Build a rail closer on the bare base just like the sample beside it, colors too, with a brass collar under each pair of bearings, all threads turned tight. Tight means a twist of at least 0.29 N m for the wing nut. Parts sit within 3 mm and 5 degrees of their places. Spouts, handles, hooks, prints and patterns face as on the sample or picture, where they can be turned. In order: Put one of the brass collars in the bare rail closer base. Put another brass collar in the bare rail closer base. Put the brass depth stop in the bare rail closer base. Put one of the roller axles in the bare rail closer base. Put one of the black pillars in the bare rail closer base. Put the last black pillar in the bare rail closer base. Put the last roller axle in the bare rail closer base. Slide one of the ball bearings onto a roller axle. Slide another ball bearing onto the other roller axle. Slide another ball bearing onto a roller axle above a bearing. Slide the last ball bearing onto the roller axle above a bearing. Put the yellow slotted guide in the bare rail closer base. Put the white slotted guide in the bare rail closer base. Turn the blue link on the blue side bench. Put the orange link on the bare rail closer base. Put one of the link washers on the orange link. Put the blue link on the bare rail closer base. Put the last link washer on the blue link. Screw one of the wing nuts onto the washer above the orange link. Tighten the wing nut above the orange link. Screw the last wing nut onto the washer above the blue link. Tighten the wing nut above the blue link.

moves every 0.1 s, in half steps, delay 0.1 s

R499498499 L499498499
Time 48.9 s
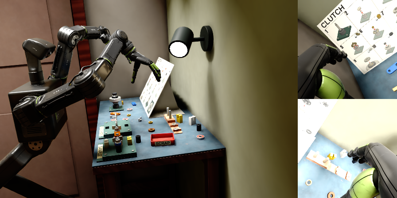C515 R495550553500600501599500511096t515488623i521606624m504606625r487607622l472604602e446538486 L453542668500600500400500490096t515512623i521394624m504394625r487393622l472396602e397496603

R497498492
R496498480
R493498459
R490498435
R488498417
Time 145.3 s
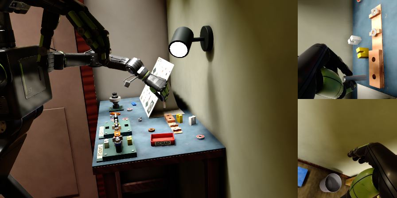C515 R471503370500600501600500496096t515488623i521606624m504606625r487607622l472604602e390503366 L513580568535587535429500571001t515465625i516443626m506455565r490458558l479459553e422528617

L408506474499572501500
L409508473499574501500
L412508473499572501500
L411506474497574500500
L406506473497578500500
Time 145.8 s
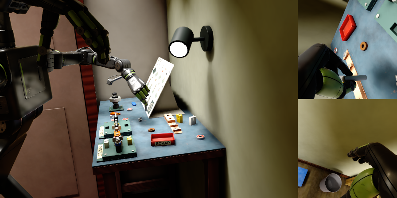C515 R471503370500600501600500496096t515488623i521606624m504606625r487607622l472604602e390503366 L490581560549587507487500599001t515465625i516443626m506455565r490458558l479459553e406525625

L406508470499578501500
L408508472499578501500
L413510474499574501500
L423514475499566501500
L442518481500550503500e518504495
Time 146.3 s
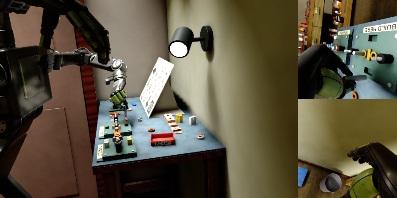C515 R471503370500600501600500496096t515488623i521606624m504606625r487607622l472604602e390503366 L466583551543586473554500584001t515465625i516443626m506455565r490458558l479459553e402527627

L462518488501532501500
L480512496500516500500
L490504499499506501500
hold
hold
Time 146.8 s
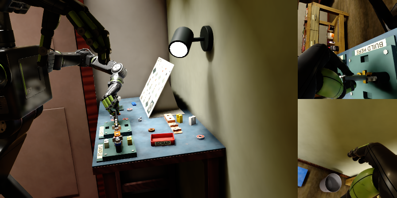C515 R471503370500600501600500496096t515488623i521606624m504606625r487607622l472604602e390503366 L456587548533586462575500566001t515465625i516443626m506455565r490458558l479459553e405528626

hold
hold
L499500501
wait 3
L499502499
L498506496
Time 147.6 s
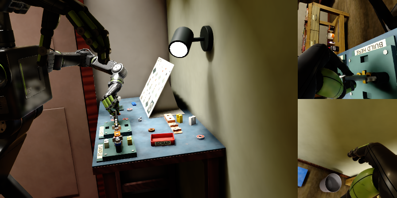C515 R471503370500600501600500496096t515488623i521606624m504606625r487607622l472604602e390503366 L456587548533587462575501566001t515465625i516443626m506455565r490458558l479459553e405528626

L499508499
L497508500
L497508500
L499508501
L499508501
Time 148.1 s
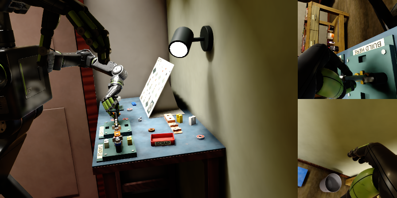C515 R471503370500600501600500496096t515488623i521606624m504606625r487607622l472604602e390503366 L456590547533587462575501567001t515465625i516443626m506455565r490458558l479459553e406528625

L499508501
L499510501
L497510500
L497508500
L499508501
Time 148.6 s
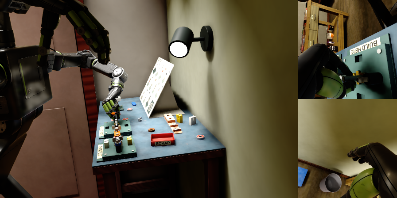C515 R471503370500600501600500496096t515488623i521606624m504606625r487607622l472604602e390503366 L456593547533587462575501567001t515465625i516443626m506455565r490458558l479459553e406529625

L499508501
L499508501
hold
L497500500
L497500500
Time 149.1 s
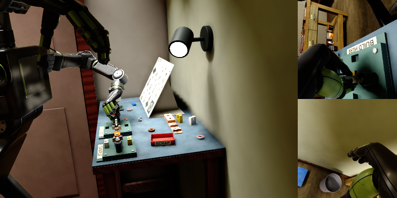C515 R471503370500600501600500496096t515488623i521606624m504606625r487607622l472604602e390503366 L457595547533587462575501566001t515465625i516443626m506455565r490458558l479459553e407530625

hold
Li501507498
Lt501497499i501503499
Lt500501500i500499500
Lt500503500i500497500
Lt500504500i499496500
Lt500504500i499496500
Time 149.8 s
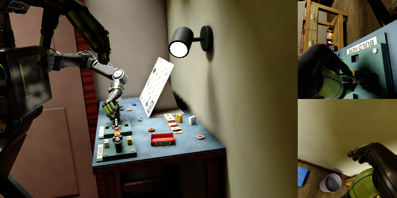C515 R471503370500600501600500496096t515488623i521606624m504606625r487607622l472604602e390503366 L456595547533587462575501566003t514467625i516442626m506455565r490458558l479459553e407530625

Lt500502500i499496500m500500502r500500502l500500502
Lm500502504l500500503
Lt501499500m500500503
L499492501m500500502r500500502l500500503
L499484501m500500502l500500502
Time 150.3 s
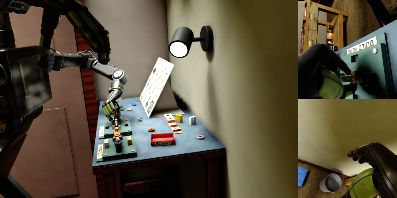C515 R471503370500600501600500496096t515488623i521606624m504606625r487607622l472604602e390503366 L456595547533587462575501566008t515470625i515437626m507456568r490458560l478459555e407530625

L500472506504500501500m500500502r500500502
L504460511509500505500t500501500i500499500m500500502r500500502l500500501
L507456525512500511500t500513500i500488500m500500502r500500502
L513460543515500513500m500500502r500500502
L521468561518500516500m500500502l501501501
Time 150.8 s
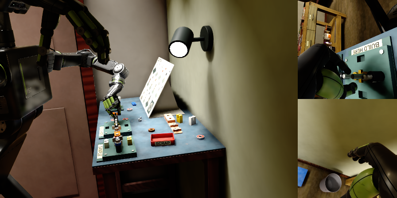C515 R471503370500600501600500496096t515488623i521606624m504606625r487607622l472604602e390503366 L457588550529590467575500566012t515472625i515434626m507456571r490458563l478459558e407528625

L524476575522502520500m500500502r500501501e522484493
L523484577522502520500t500501500r500501501
L521494572522500517500l500501501
L516514554519500514500r500501501
L511532536515500513500
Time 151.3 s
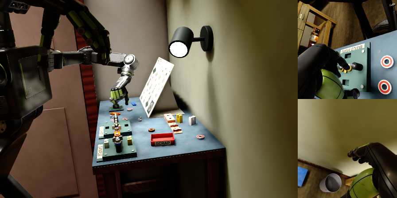C515 R471503370500600501600500496096t515488623i521606624m504606625r487607622l472604602e390503366 L463583569513598485575500566027t515482625i515425626m507456574r490459565l479460559e412525623

L505548518515500513500
L502554504516500512500
L500550500513500509500l501500500
L500538500509500505500
L497522500
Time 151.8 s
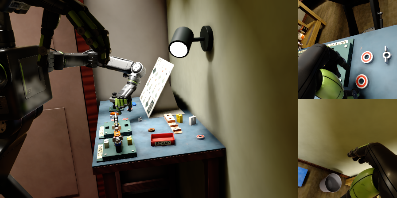C515 R471503370500600501600500496096t515488623i521606624m504606625r487607622l472604602e390503366 L465595575502600499575500566027t515482625i515425626m507456574r490460566l478461560e420529619

hold
L497498500500500500500
hold
hold
hold
L499504501
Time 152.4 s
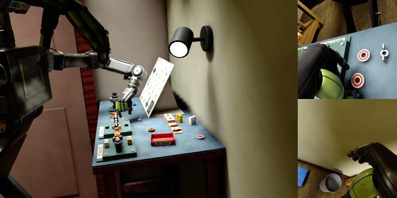C515 R471503370500600501600500496096t515488623i521606624m504606625r487607622l472604602e390503366 L464598574500600501575499566027t515482625i515425626m507456574r490460566l479461560e421530618

L497510503
L496518504
L496524504
L496524502
L497520500
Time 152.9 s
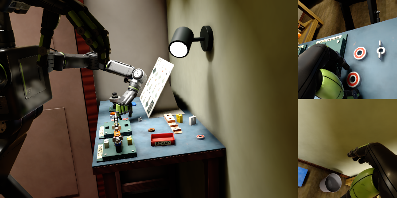C515 R471503370500600501600500496096t515488623i521606624m504606625r487607622l472604602e390503366 L464603575500600500575499566027t515482625i515425626m507456574r490460566l479461560e421532617

hold
L499502501
L499502501500500500500t500494500i500506500
hold
Li500506500
Lt500495500i500507500
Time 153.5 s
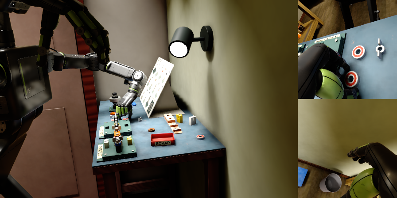C515 R471503370500600501600500496096t515488623i521606624m504606625r487607622l472604602e390503366 L464604575500600500575500566022t515479625i515427626m507456574r490460566l479461560e421533617

Lt500495500i500508500
Lt500495499i500509499
Lt500499500i501506499
Lt500495499i501509498r500500499l500500499
Lt500493499i501510498m500500497r500500497l500500497
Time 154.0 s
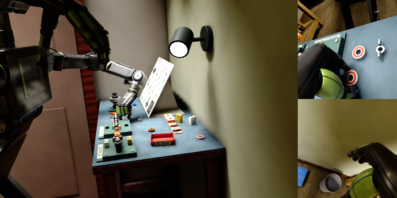C515 R471503370500600501600500496096t515488623i521606624m504606625r487607622l472604602e390503366 L464604575500600500575500566017t515475625i514430626m507456574r490460566l479461560e421533617

hold
Lm500500497r500500497l501500497
Lm500500497r500500497l501499498
Lm500500497l500499498
hold
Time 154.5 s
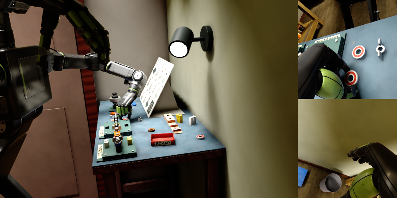C515 R471503370500600501600500496096t515488623i521606624m504606625r487607622l472604602e390503366 L464604575500600500575500566016t515475625i514431626m507456570r490460562l479461556e421533617

Lm500500498r500499498l500499498
L500498503
L500490503
L497472503
L496454502e493478507
L496440499e498476506
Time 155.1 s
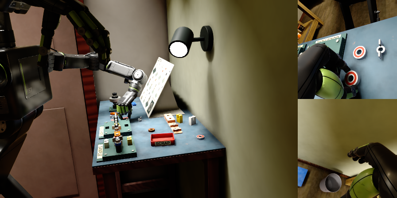C515 R471503370500600501600500496096t515488623i521606624m504606625r487607622l472604602e390503366 L464602575500600500575500566016t515475625i514432626m507456567r490459559l479459553e421532617

L497432495500502500500t500494499i501506499r500499500e499476504
L495438485500508500500l500500501
L491448468500514500500m499500501r500500501
L486464450500522500500
L482476436500528500500
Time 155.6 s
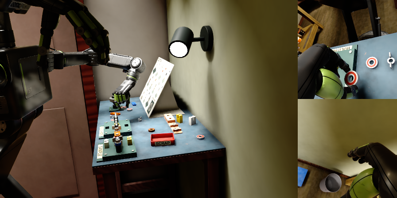C515 R471503370500600501600500496096t515488623i521606624m504606625r487607622l472604602e390503366 L463586571500600500579500562016t515475625i515432626m507456567r490459560l478459554e421526618

L481486427500532500500
L480490426500534500500
L482498433500530500500e542502465
L484508446499524501500e536502468
L488518465499516501500
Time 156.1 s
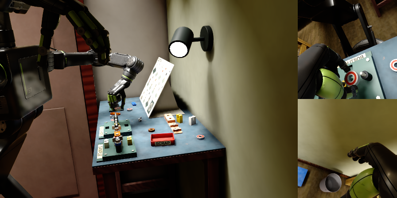C515 R471503370500600501600500496096t515488623i521606624m504606625r487607622l472604602e390503365 L459583552501600501593499537016t515475625i515432626m506456568r490459560l478459554e431527610

L493522483499508499500
L497516495499504499500
hold
hold
L499498501
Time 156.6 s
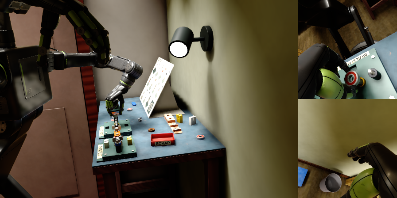C515 R471503370500600501600500496096t515488623i521606624m504606625r487607622l472604602e390503366 L457587547500600500596500528016t515475625i515432626m506456568r490459560l478459554e435529607

hold
L497498500
hold
L497502500
L497506500
L497510500
L497510503
L497510503
